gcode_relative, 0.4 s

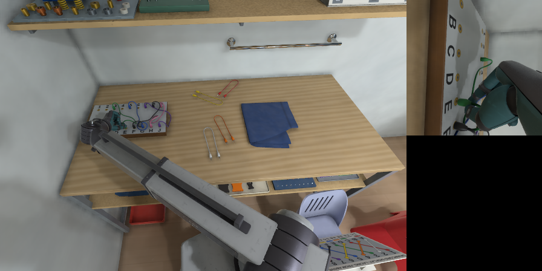R 654 503 892, 41 -56 -72, 81 58 1, 0, tips 15 42 121, 17 58 121, 6 36 84, -8 30 73, -16 31 64. Base. Head -5 53. Camera 27 167 1606, 60 -5 -80, -8 -100 0

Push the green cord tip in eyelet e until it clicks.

G91 G1 X-0.3 Y-0.4 Z-2.0
M100 (thumb) 0.3 2.1 -0.9
M100 (index) 0.3 -1.0 -1.4
M100 (middle) 0.5 -0.1 -1.1
M100 (ring) 0.1 -1.2 -4.0
M100 (little) -0.5 -0.7 -3.4
